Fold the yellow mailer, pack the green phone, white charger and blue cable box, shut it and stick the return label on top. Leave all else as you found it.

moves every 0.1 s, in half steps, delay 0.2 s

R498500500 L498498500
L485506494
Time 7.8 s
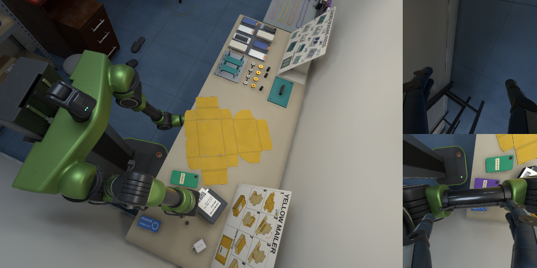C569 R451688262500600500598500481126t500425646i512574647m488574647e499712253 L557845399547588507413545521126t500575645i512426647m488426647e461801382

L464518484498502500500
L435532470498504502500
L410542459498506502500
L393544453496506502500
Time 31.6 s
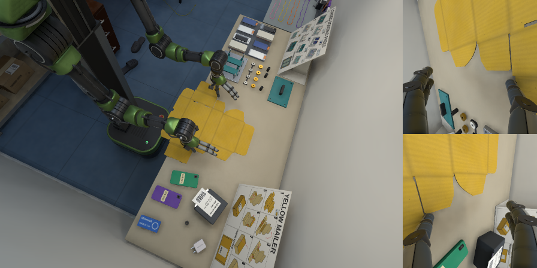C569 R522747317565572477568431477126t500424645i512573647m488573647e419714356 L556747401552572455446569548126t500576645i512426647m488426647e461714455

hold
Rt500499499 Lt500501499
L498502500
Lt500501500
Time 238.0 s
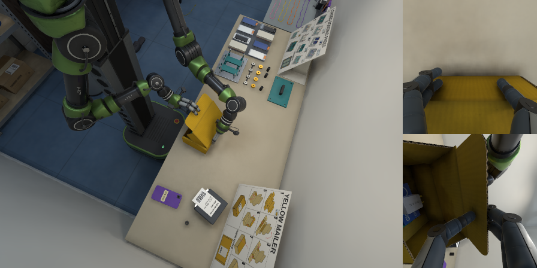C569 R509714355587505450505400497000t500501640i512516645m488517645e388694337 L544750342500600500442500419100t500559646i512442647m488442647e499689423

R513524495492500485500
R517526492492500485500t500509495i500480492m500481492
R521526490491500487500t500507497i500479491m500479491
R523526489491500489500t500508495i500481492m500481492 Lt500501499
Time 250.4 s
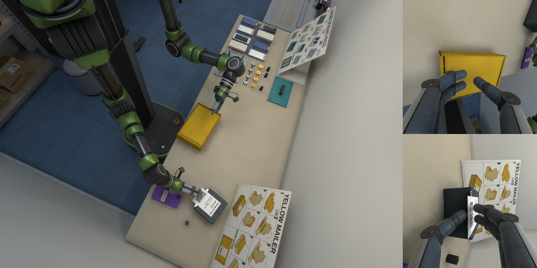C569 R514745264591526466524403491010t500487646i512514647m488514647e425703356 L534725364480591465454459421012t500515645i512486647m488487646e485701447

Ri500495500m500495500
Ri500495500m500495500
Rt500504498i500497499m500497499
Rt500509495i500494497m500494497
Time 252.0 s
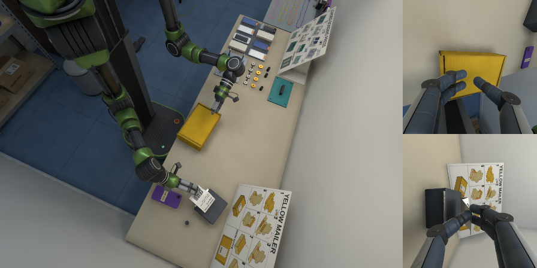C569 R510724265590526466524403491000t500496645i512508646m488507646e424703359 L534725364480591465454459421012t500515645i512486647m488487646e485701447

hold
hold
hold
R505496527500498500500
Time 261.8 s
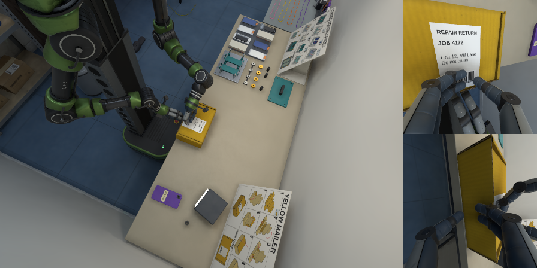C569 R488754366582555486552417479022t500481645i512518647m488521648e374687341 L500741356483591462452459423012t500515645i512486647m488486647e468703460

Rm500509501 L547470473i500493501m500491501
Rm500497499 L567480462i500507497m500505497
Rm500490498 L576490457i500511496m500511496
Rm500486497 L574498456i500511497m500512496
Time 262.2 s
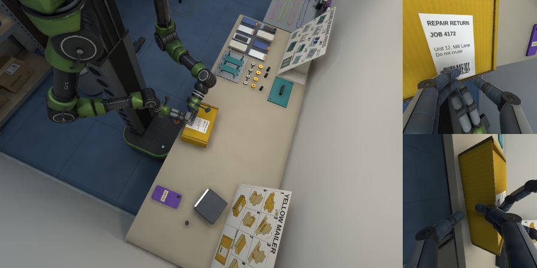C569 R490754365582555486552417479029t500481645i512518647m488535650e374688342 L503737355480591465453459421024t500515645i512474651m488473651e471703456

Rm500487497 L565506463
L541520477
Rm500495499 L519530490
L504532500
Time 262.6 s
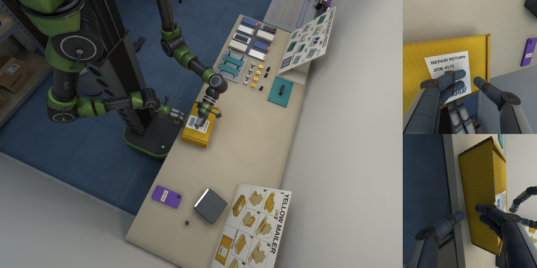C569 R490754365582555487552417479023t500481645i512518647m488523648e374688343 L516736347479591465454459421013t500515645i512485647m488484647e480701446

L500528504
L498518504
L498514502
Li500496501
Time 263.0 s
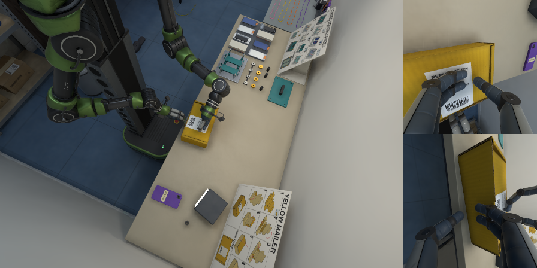C569 R490754365582555487552417479020t500481645i512518647m488518647e374688343 L518740346479591465454459421011t500515645i512487646m488486646e481701444

L496508500i500495502m500497502
L496490500i500494502
L496466500i500493503m500495503
L496446500i500493503
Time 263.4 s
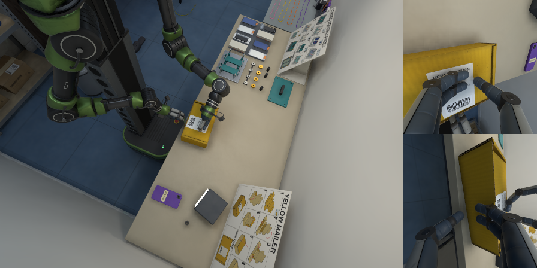C569 R490754365582555487552417479020t500481645i512518647m488518647e374688343 L519741346480591465454459421009t500515645i512490645m488489645e481701444

L498438502i500498500m500499500
L498456502i500501499
Li500503499m500501499
hold
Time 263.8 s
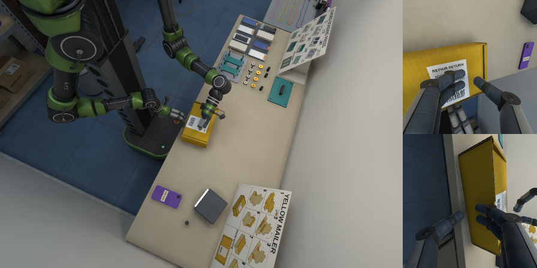C569 R490754365582555487552417479020t500481645i512518647m488518647e374688343 L518733346479591465454459421014t500515645i512484647m488485647e482701444

L500498502
hold
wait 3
L498498504
hold
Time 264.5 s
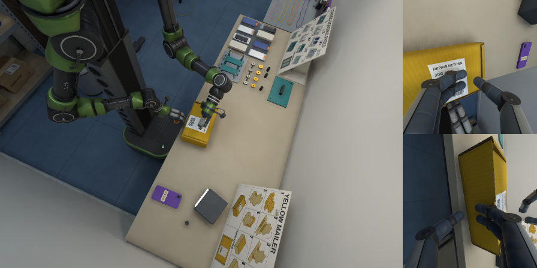C569 R490754365582555487552417479020t500481645i512518647m488518647e374688343 L518731346479591465454459421012t500515645i512486647m488486646e482701444

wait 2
L498504514500494500500
L495510528500486500500
L490518547500474500500
L487522559500466500500
L488528553500470500500
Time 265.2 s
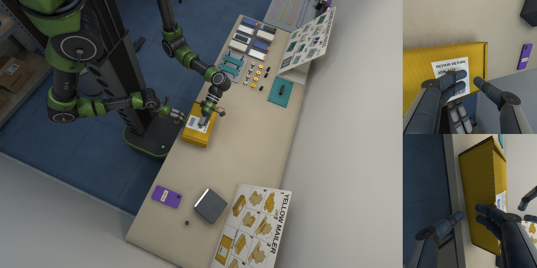C569 R490754365582555487552417479020t500481645i512518647m488518647e374688343 L518732348481591464457459419012t500515645i512486647m488486646e480701446

L492532537500478500500
L496536518
L499536506
L500530500
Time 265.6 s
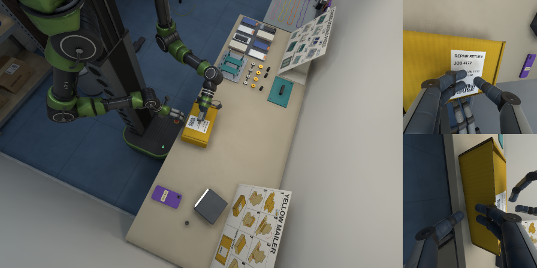C569 R490754365582555487552417479020t500481645i512518647m488518647e374688343 L516737356487591461471459413012t500515645i512486647m488486646e472703456

L500522500
L498516502i500498501
hold
Li500494502m500497502
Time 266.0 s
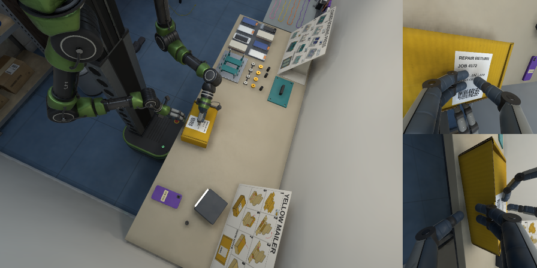C569 R490754365582555487552417479020t500481645i512518647m488518647e374688343 L517741357487591461472459413009t500515645i512490645m488488645e470703457

L498506500i500493503m500495503
L498488500i500492503
L498466500i500491504m500494503
L498446500i500491503m500494502
L498436502i500498500m500499500
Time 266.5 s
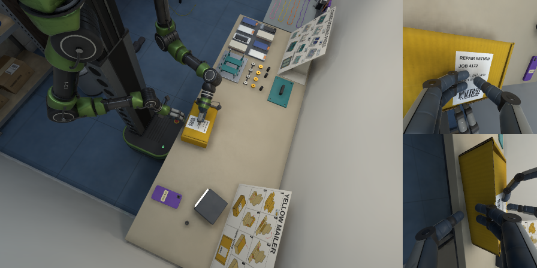C569 R490754365582555487552417479020t500481645i512518647m488518647e374688343 L517741357488591461472459413008t500515645i512490645m488489645e470703457

L498452502i500503499m500501499
Lm500502499
hold
hold
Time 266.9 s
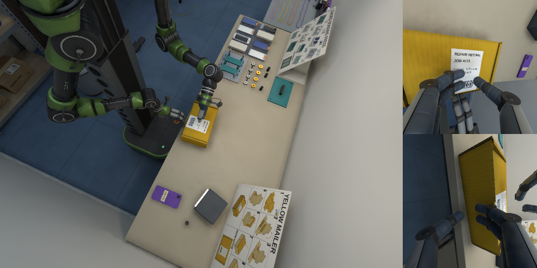C569 R490754365582555487552417479020t500481645i512518647m488518647e374688343 L516732357487591461472459413014t500515645i512483647m488484647e471703456

Lm500501500
Rt500495501i500505500m500505500 L500500504t500505500i500496500m500496500
R496494502t500487501i500513500m500513500 L504496517500498498500t500513500i500488500m500488500
R492488501t500479500i500521500m500521500 L508492531502496498500t500521500i500480500m500480500
R482478500t500474500i500526500m500526500 L513484556504492496500t500525500i500474500m500474500
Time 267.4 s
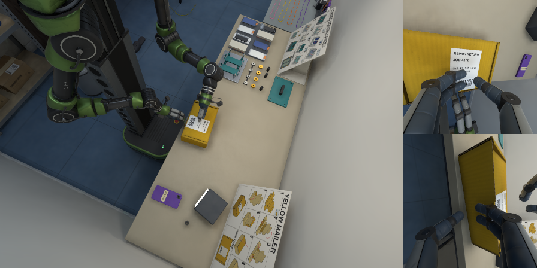C569 R490754365582555487552417479022t500480645i512519647m488519647e374688343 L516731357487591461472459413013t500516645i512485647m488485647e471703456

R474468499t500476500i500525500m500525500 L517478575507490495500t500527500i500472500m500472500
R468460496 L522476589507486495500t500520500i500479500m500479500
R467454492 L523476593507486493500i500487499
R466454484 L525476596509486493500
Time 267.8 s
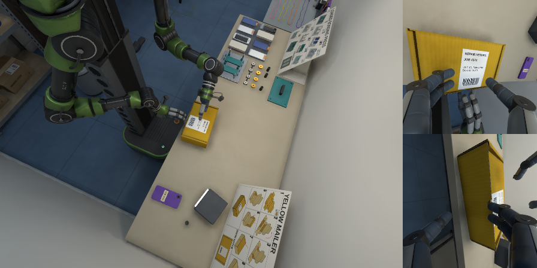C569 R488751365582556487552418479073t500454646i512544647m488544647e372686341 L519729364490592463475462411065t500542646i512460647m488460647e468703460

R467454476 L525476596509486493500t500502500
R469456470 L525476594509486495500
R472458464 L525476594509486495500
R476462465 L525476594509488495500
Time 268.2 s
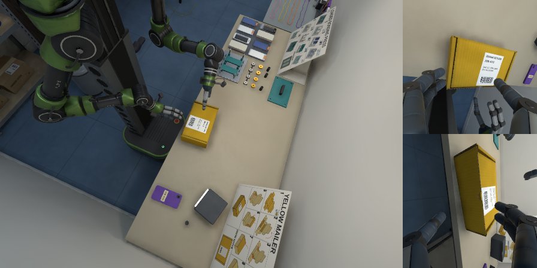C569 R483744363582556487552418479090t500446646i512553647m488553647e365681340 L523725379496594466480466408088t500553646i512448647m488448647e462703465

R477466469 L525476592509488495500
R485472476 L521480577507490495500
R488482482 L515484556507492495500
L508492531
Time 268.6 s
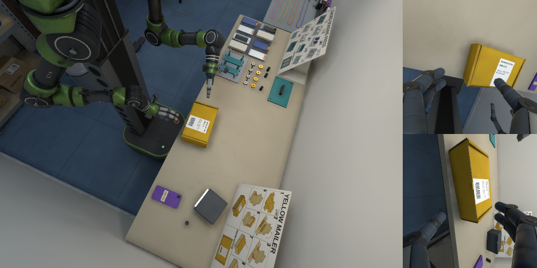C569 R478736357582556487552418479090t500446646i512553647m488553647e357675355 L528721397502595470488471405089t500554646i512447647m488448647e456702466

R496496496
L502500504
hold
hold
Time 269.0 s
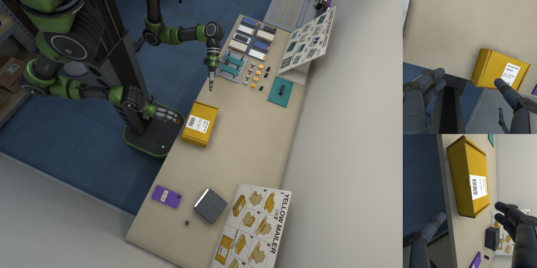C569 R476734354582555487552417479090t500446646i512553647m488553647e355673364 L530719404506596472490473404089t500554646i512447647m488448647e454702466

L500500500
hold
L500500498
hold
L500502498
hold
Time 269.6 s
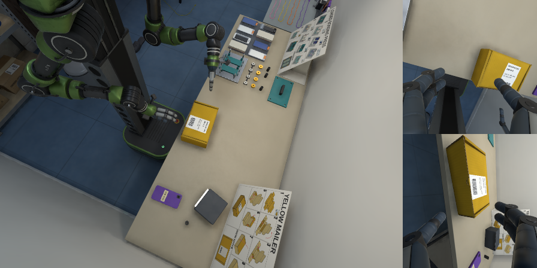C569 R476734354582555487552417479090t500446646i512553647m488553647e355673364 L530719404506596473490474404089t500554646i512447647m488448647e454702465

hold
hold
hold
hold
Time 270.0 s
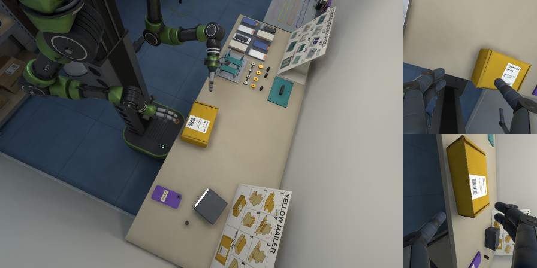C569 R476734354582555487552417479090t500446646i512553647m488553647e355673364 L530719404506596473490474404089t500554646i512447647m488448647e454702465

hold
hold
hold
hold
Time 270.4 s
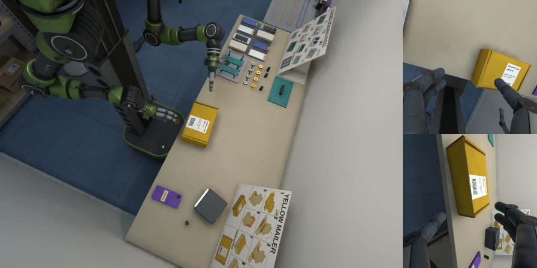C569 R476734354582555487552417479090t500446646i512553647m488553647e355673364 L530719404506596473490474404089t500554646i512447647m488448647e454702465

hold
hold
hold
hold
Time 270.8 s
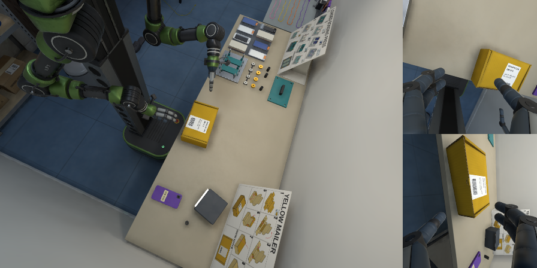C569 R476734354582555487552417479090t500446646i512553647m488553647e355673364 L530719404506596473490474404089t500554646i512447647m488448647e454702465

done
